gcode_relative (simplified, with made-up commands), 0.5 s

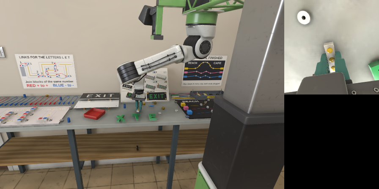R 579 268 26, 0 0 -100, -35 -94 0, 17. Base. Camera -452 376 537, 93 -12 -36, -12 -99 2

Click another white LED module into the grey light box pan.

G91 G1 X7.3 Y-15.7 Z71.3 A0.1 B-0.1 C0.9 S0.0
